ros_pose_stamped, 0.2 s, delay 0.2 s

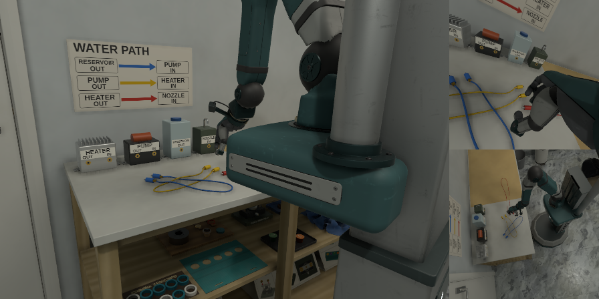R 458 -88 97, 19 22 -96, 80 -60 2, 25, tips 16 18 110, 17 71 107, 6 43 74. Base. Camera -191 512 338, 69 -68 -25, -70 -72 2
pose: {position: {x: 0.4578, y: -0.0877, z: 0.0969}, orientation: {x: -0.885, y: -0.441, z: -0.135, w: 0.058}}
gripper: {position: 0.0247}
thumb: {thumb_x: 0.0162, thumb_y: 0.0177, thumb_z: 0.1100}
index: {index_x: 0.0170, index_y: 0.0715, index_z: 0.1067}
middle: {middle_x: 0.0060, middle_y: 0.0434, middle_z: 0.0741}
base: {forward: 0.0000, left: 0.0000, turn_left: 0.000}

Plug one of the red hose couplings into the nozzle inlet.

pose: {position: {x: 0.4321, y: -0.1418, z: 0.0339}, orientation: {x: -0.929, y: -0.311, z: -0.189, w: 0.062}}
gripper: {position: 0.0237}
thumb: {thumb_x: 0.0164, thumb_y: 0.0203, thumb_z: 0.1067}
index: {index_x: 0.0164, index_y: 0.0731, index_z: 0.1073}
middle: {middle_x: 0.0060, middle_y: 0.0434, middle_z: 0.0738}
base: {forward: 0.0001, left: 0.0000, turn_left: 0.001}
